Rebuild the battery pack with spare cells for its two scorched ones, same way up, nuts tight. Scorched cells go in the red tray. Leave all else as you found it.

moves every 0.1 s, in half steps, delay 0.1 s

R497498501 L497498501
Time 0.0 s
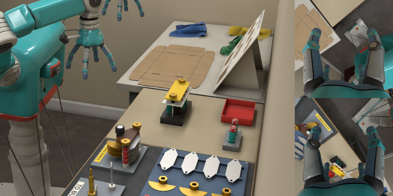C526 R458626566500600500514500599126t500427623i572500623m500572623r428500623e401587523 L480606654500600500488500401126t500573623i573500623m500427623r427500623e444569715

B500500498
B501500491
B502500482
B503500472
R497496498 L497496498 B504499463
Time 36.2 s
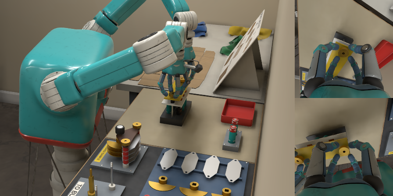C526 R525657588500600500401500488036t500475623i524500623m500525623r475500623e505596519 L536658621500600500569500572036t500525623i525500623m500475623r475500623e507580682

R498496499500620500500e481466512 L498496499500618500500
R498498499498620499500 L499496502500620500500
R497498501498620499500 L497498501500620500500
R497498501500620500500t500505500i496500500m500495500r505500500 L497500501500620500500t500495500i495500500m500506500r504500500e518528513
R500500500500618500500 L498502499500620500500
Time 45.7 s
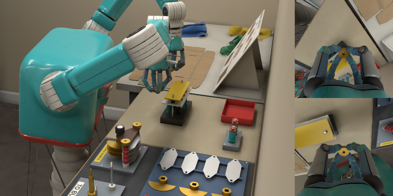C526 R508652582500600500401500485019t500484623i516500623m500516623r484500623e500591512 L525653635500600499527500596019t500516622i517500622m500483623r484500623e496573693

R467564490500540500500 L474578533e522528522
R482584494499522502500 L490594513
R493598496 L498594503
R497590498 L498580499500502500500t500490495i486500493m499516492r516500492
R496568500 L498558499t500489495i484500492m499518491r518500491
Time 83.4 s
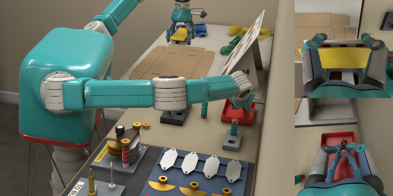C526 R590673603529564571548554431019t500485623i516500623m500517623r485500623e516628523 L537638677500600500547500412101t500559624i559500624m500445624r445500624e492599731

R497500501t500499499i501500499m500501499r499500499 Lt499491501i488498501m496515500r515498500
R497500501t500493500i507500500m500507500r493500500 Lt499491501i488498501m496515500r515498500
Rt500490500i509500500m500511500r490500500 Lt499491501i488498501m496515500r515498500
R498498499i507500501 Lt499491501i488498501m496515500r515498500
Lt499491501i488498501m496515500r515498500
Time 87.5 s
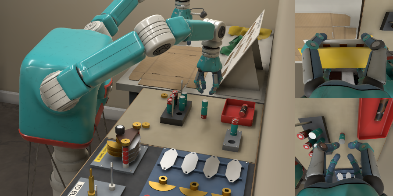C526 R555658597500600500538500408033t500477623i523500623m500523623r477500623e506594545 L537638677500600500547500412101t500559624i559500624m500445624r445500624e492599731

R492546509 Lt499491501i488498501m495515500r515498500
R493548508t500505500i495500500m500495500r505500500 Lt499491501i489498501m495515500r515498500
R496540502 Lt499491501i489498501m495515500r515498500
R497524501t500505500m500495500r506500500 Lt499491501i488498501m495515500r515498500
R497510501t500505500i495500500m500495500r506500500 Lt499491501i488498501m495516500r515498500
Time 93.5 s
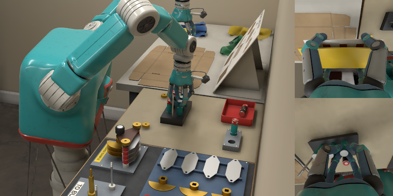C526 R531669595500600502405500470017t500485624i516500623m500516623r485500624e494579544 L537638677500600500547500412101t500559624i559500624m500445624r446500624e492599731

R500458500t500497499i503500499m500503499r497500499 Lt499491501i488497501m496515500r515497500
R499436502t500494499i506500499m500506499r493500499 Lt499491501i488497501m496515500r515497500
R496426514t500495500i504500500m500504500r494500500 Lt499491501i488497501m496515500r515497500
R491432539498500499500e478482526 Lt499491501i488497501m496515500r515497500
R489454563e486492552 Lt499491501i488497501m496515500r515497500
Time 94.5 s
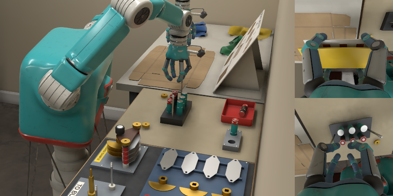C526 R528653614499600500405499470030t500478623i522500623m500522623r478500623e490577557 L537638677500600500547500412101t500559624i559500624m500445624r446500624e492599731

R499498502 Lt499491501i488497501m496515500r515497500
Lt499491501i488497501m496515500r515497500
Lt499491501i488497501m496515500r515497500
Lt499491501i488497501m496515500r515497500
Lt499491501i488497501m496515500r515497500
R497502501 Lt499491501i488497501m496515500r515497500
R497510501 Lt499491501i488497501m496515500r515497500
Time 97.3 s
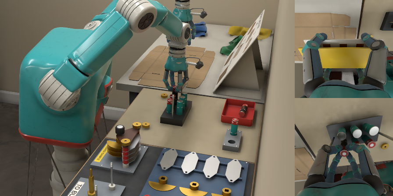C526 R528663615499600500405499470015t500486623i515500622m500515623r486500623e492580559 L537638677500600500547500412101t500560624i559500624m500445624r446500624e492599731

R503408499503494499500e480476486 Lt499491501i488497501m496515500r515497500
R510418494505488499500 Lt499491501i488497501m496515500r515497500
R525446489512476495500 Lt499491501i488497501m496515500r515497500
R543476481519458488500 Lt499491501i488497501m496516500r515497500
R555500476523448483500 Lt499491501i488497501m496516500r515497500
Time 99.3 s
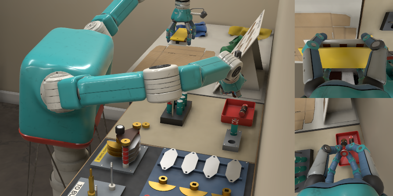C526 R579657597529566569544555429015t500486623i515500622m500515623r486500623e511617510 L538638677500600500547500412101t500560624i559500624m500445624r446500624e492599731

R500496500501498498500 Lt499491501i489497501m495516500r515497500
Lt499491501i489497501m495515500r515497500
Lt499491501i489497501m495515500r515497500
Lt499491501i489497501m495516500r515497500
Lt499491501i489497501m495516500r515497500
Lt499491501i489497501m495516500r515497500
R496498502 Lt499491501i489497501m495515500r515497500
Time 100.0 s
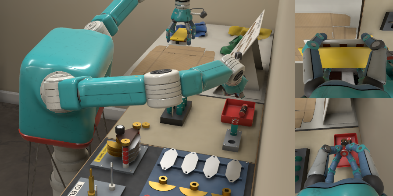C526 R581657597529564571548554431015t500486623i515500622m500515623r486500623e511619510 L537638677500600500547500412101t500560624i559500624m500445624r446500624e492599731

R498504511 Lt499491501i489497501m495515500r515497500
R504514521 Lt499491501i489497501m495516500r515497500
R510532536 Lt499491501i489497501m495516500r515497500
R512546544500498500500 Lt499491501i489497501m495516500r515497500
R506552534 Lt499491501i489497501m495515500r515497500
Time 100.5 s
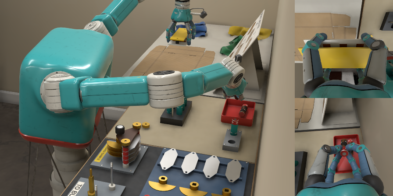C526 R582663602529564571548554431015t500486623i515500622m500515623r486500623e513621514 L537638677500600500547500412101t500560624i559500624m500445624r446500624e492599731

R501552514 Lt499491501i489497501m495515500r515497500
R498538503 Lt499491501i489497501m495516500r515497500
R500524500t500510495i486500493m500485492r514500493 Lt499491501i489497501m495516500r515497500
R499508502t500503499i495500498m500495498r505500498 Lt499491501i489497501m495516500r515497500
R497502501t500499500i501500500m500501500r499500500 Lt499491501i489497501m495515500r515497500
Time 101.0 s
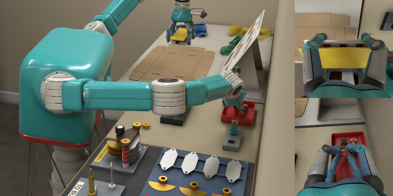C526 R583674606528564571548555431015t500486623i515500622m500515623r486500623e516629518 L537638677500600500547500412101t500560624i559500624m500445624r446500624e492599731

Rt500498500i502500500m500502500r498500500 Lt499491501i489497501m495515500r515497500
R498502499t500500499i500500499m500499500r501500500 Lt499491501i489497501m495516500r515497500
Rt500499500i501500500m500500499r500500499 Lt499491501i489497501m495516500r515497500
Rt500497500i504500500m500503499r497500499 Lt499491501i489497501m495516500r515497500
R497498501t500489500i511500500m500510499r489500499 Lt499491501i489497501m495515500r515497500
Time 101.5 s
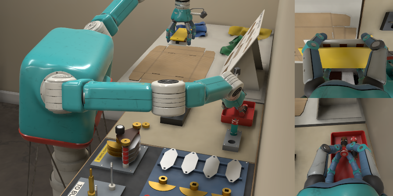C526 R583675605528564571548555431020t500484623i517500622m500517623r484500623e516629518 L537638677500600500547500412101t500560624i559500624m500445624r446500624e492599731

Lt499491501i489497501m495515500r515497500
Rt500493500i506500500m500507500r492500500 Lt499491501i489497501m495516500r515497500
Rt500498500i501500501m500502501 Lt499491501i489497501m495516500r515497500
Rr497500501 Lt499491501i489497501m495516500r515497500
Rr497500501 Lt499491501i489497501m495515500r515497500
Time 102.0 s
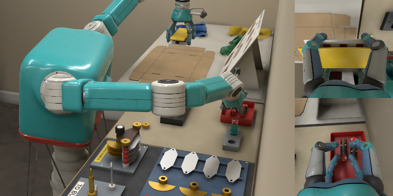C526 R583675605528564571548555431039t500474623i526500623m500526624r476500623e516629518 L537638677500600500547500412101t500560624i559500624m500445624r446500624e492599731

Rr497500501 Lt499491501i489497501m495515500r515497500
R498486499r497500501 Lt499491501i489497501m495516500r515497500
R498470499r497500501 Lt499491501i489497501m495516500r515497500
R500440500 Lt499491501i489497501m495516500r515497500
R498420496497500501500t500503500i498500500m500497500r503500500e494448503 Lt499491501i489497501m495515500r515497500
R495418472484500504500t500504499i494500498m500493498r507500498 Lt499491501i489497501m495515500r515497500
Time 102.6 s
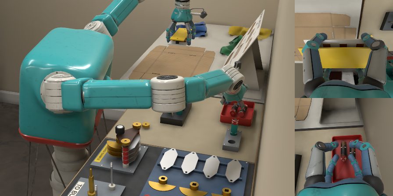C526 R583666605528564571548555431038t500474623i525500623m500526624r473500624e515626518 L537638677500600500547500412101t500560624i559500624m500445624r446500624e492599731

R488430445470500513500t500502500i498500500m500498500r504500500 Lt499491501i489497501m495516500r515497500
R483460421457500519500t500504499i493500498m500493498r507500498 Lt499491501i489497501m495516500r515497500
R482486404447502520500t500500501i501500501m500502501r499500501 Lt499491501i489497501m495516500r515497500
R478496397443502523500m500502500r499500500 Lt499491501i489497501m495515500r515497500
R477498399442500524500 Lt499491501i489497501m495515500r515497500
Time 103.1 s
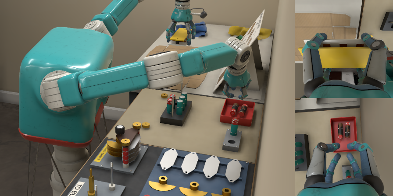C526 R579656586518588543542533415029t500478623i521500623m500521623r479500623e512609519 L537638677500600500547500412101t500560624i559500624m500445624r446500624e492599731

R479498405445500524500t500499500 Lt499491501i489497501m495516500r515497500
R482498416451500520500i501500500 Lt499491501i489497501m495516500r515497500
R485498438464500514500 Lt499491501i489497501m495516500r515497500
R490500462476500509500 Lt499491501i489497501m495515500r516497500
R494498483 Lt499491501i489497501m495515500r515497500
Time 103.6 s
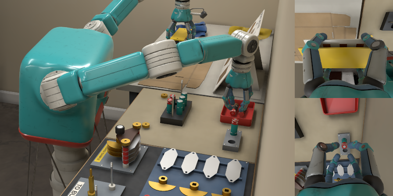C526 R575657564501600503538503408033t500477623i523500623m500523623r477500623e511604525 L537638677500600500547500412101t500560624i559500624m500445624r446500624e492599731

Lt499491501i489497501m495516500r515497500
Lt499491501i489497501m495516500r515497500
Lt499491501i489497501m495516500r515497500
Lt499491501i489497501m495516500r515497500
Lt499491501i489497501m495516500r515497500
R497500501 Lt499491501i489497501m495516500r515497500
R497510501 Lt499491501i489497501m495516500r515497500
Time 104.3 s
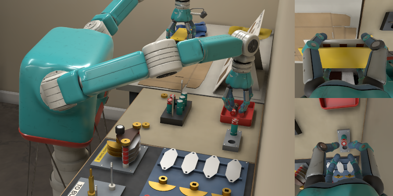C526 R574657562500600500538500408033t500476623i523500623m500523623r477500623e511604526 L537638677500600500547500412101t500560624i559500624m500445624r446500624e492599731

R498522499 Lt499491501i489497501m495516500r515497500
R500538500 Lt499491501i489497501m495516500r515497500
R499546502t500505500i496500500m500496500r504500500 Lt499491501i489497501m495516500r515497500
R497542501i495500500e505514499 Lt499491501i489497501m495515500r515497500
R497530501t500505500i495500500m500495500r504500500 Lt499491501i489497501m495516500r515497500
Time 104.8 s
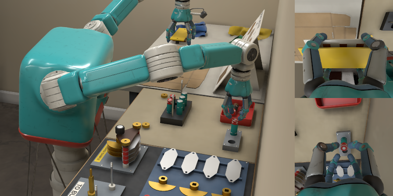C526 R574665563500600500538500408032t500477623i523500623m500523623r478500623e512608525 L537638677500600500547500412101t500560624i559500624m500445624r446500624e492599731

R497514501t500505500i495500500m500495500r505500500 Lt499491501i490497501m495516500r515497500
Rt500505500i495500500m500495500r505500500 Lt499491501i490497501m495516500r515497500
Rt500505500i495500500m500495500r505500500 Lt499491501i489497501m495516500r515497500
Rt500505500i494500500m500495500r505500500 Lt499491501i489497501m495516500r515497500
Rt500503498i496500498m500496498r504500498 Lt499491501i489497501m495516500r515497500
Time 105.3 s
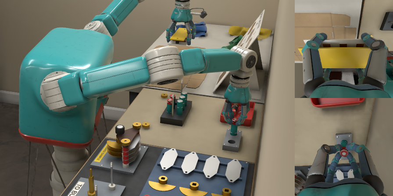C526 R574669563500600500538500408019t500485624i516500624m500517624r484500623e513609525 L537638677500600500547500412101t500560624i559500624m500445624r446500624e492599731

Rt500508496i488500494m500488494r511500494 Lt499491501i489497501m495516500r515497500
Rt500512492i482500488m500481489r518500489 Lt499491501i489497501m495516500r515497500
Rt500514492i480500488m500480488r519500489 Lt499491501i489497501m495516500r515497500
R498494499m500481489 Lt499491501i489497501m495516500r515497500
R498484499i482500489 Lt499491501i489497501m495516500r515497500
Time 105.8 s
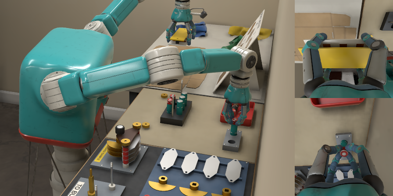C526 R574670563500600500538500408015t500487623i514500623m500515623r485500623e513609525 L537638677500600500547500412101t500560624i559500624m500445624r446500624e492599731

R498470499 Lt499491501i489497501m495516500r515497500
R499454502t500512493 Lt499491501i490497501m495516500r515497500
R499438502 Lt499491501i490497501m495516500r515497500
R495418504 Lt499491501i489497501m495516500r515497500
R489408512 Lt499491501i489497501m495516500r515497500
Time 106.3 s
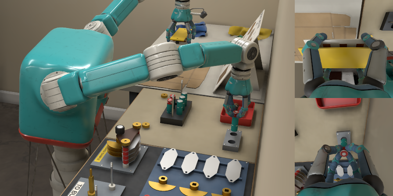C526 R574661563500600501538500408015t500487623i514500623m500515623r485500623e511606526 L537638677500600500547500412101t500560624i559500624m500445624r446500624e492599731

R468424535498502499500 Lt499491501i489497501m495516500r515497500
R447452560 Lt499491501i490497501m495516500r515497500
R435478573500504500500e481460510 Lt499491501i490497501m495516500r515497500
R430494577 Lt499491501i490497501m495516500r515497500
R429500579500504500500 Lt499491501i489497501m495516500r515497500
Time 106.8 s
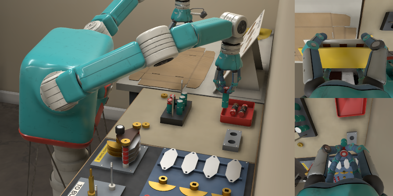C526 R565645574500600500537500407015t500487623i514500623m500515623r485500623e507595530 L537638677500600500547500412101t500560624i559500624m500445624r446500624e492599731

R428502581500504500500 Lt499491501i489497501m495516500r515497500
R428500581502504501500 Lt499491501i490497501m495516500r515497500
R428500581502504501500 Lt499491501i490497501m495516500r515497500
R429500579500504500500 Lt499491501i490497501m495516500r515497500
R431500580500504500500e484480548 Lt499491501i490497501m495516500r516497500
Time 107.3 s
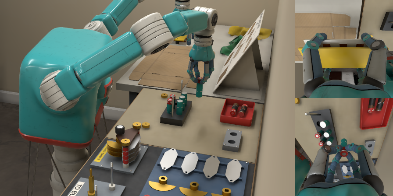C526 R546647595500600500533500406015t500487623i514500623m500515623r485500623e504589536 L537638677500600500547500412101t500560624i559500624m500445624r446500624e492599731

R435500573500504500500e483482550 Lt499491501i490497501m495516500r516497500
R441500566e486488545 Lt499491501i490497501m495516500r515497500
R457498547502502501500 Lt499490501i489497501m495515500r515497500
R474498529 Lt499490501i489497501m495515500r515497500
R488498514 Lt499491501i489497501m495515500r515497500
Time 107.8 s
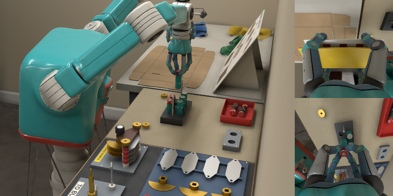C526 R530647613500600500531500405015t500487623i514500623m500515623r485500623e500586548 L537638677500600500547500412101t500560624i559500624m500445624r446500624e492599731

Lt499491500i490497500m495516499r514497500
Lt499491501i490497501m495516500r514497500
Lt499490501i489497501m495515500r515498500
Lt499490501i489498501m495514500r516498500
Lt499490501i489498501m495515500r515498500
R498498499 Lt499490501i489498501m495515500r515498500
R497508498 Lt499490501i489498501m495515500r515498500
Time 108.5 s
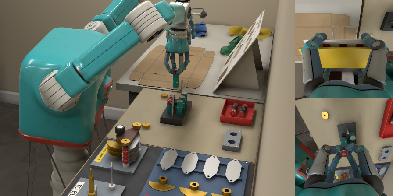C526 R528647615500600500530500405015t500487623i514500623m500515623r485500623e500586549 L537638677500600500547500412101t500560623i559500624m500445623r446500624e492599731

R497520498 Lt499490501i489498501m495515500r515498500
R497538498 Lt499490501i489498501m495515500r515498500
R497554498 Lt499490501i489498501m495515500r515498500
R496560500 Lt499490501i489498501m495515500r515498500
R497552501 Lt499490501i489498501m495515500r515498500
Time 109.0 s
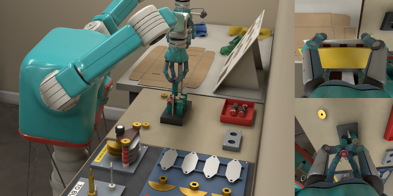C526 R528658614500600500530500405015t500487623i514500623m500515623r485500623e502588548 L537638677500600500547500412101t500560623i559500624m500445623r446500624e492599731

R497536501 Lt499490501i489498501m495515500r515498500
R498522499 Lt499490501i489498501m495515500r515498500
R498514499 Lt499490501i489498501m495515500r515498500
R498510499e499500506 Lt499490501i489498501m495515500r515498500
R498504499 Lt499490501i489498501m495515500r515498500
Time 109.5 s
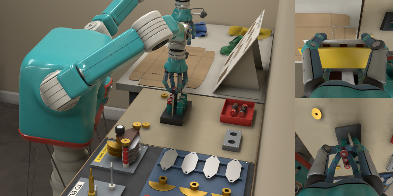C526 R528666615499600500530500405015t500487623i514500623m500515623r485500623e504592549 L537638677500600500547500412101t500560623i559500624m500445623r446500624e492599731

R497498501 Lt499490501i489498501m495515500r515498500
Lt499490501i489498501m495515500r515498500
Lt499490501i489498501m495515500r515498500
Lt499490501i489498501m495515500r515498500
R497502501 Lt499490501i489498501m495515500r515498500
R498506499 Lt499490501i489498501m495515500r515498500
R498508499i482500490m499481488 Lt499490501i489498501m495515500r515498500
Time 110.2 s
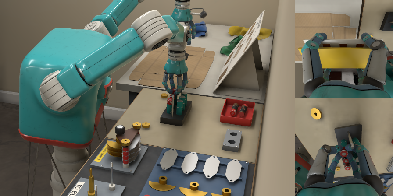C526 R528668615500600500530500405015t500487623i514500623m500515623r485500623e504592550 L537638677500600500547500412101t500560623i559500624m500445623r446500624e492599731

R498508499t500509495i486500493m499485492r514500492 Lt499490501i489498501m495515500r515498500
Rt500503499i495500498m500495498r505500498 Lt499490501i489498501m495515500r515498500
R497496501t500499500i501500500m500501500r499500500 Lt499490501i489498501m495515500r515498500
R497482501t500498500i502500500m500502500r498500500 Lt499490501i489498501m495515500r515498500
R499468502t500497500i503500500m500503500r497500500 Lt499490501i489498501m495515500r515498500
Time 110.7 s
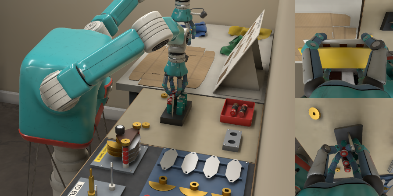C526 R528669615500600500530500405018t500485623i515500623m500517623r484500623e505593550 L537638677500600500547500412101t500560623i559500624m500445623r446500624e492599731

R500448500t500496500i504500500m500504500r496500500 Lt499490501i489498501m495515500r515498500
R498430496 L498496499t499490501i489498501m495515500r515498500
R494420478t500493500i507500500m500506500r494500500 L496498486t499490501i489498501m495515500r515498500
R490424457 L495500469t499490501i489498501m495515500r515498500
R484448428r496500500e478464434 L492502442t499490501i489498501m495515500r515498500
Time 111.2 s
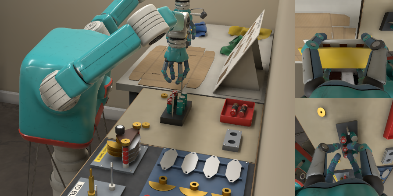C526 R528653612500600500530500405030t500479623i521500623m500522623r478500623e501587547 L537638675500600500547500412101t500560623i559500624m500445623r446500624e492599730

R481472406t500498500 L489502422t499490501i489498501m495515500r515498500
R478484395 L489504411t499490501i489498501m495514500r515498500e541480450
R478486395499502502500 L489506406t499490501i489498501m495514500r515498500e541478441
R477486396 L488506408t499490501i489498501m496514500r515498500e541480436
R478486395 L487506407t499490501i489498501m496515500r515498500e541484433
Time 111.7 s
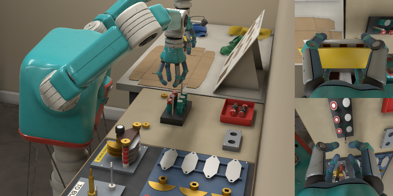C526 R523647586500600500530500405036t500475623i524500623m500524623r476500623e495580523 L535640654500600501547501412101t500560623i559500624m500445623r446500624e502595719

R478484395 L487506407t499490501i489498501m496515500r515498500e538486430
R478484395 L488506408t499490501i489498501m496514500r515498500e534488425
R477484396 L488506408t499490501i489498501m496514500r515498500e531490423
R478486397 L488504408t499490501i489498501m496514500r515498500e528492419
R480486403 L487504407t499490501i489498501m496514500r515498500e523492416
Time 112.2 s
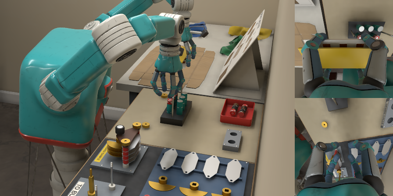C526 R517643558500600500530500405036t500475623i524500623m500524623r476500623e482582498 L533643628500600501547501412101t500560623i559500624m500445623r446500624e512591699

R480488415 L487508410t499490501i489498501m496514500r515498500
R486490436 L490514418t499490501i489498501m496514500r515498500
R492494461 L493520429t499490501i489498501m496514500r515498500
R496496484 L495532453t499490501i489498501m496514500r515498500
L495540476t499490501i489498501m496514500r515498500
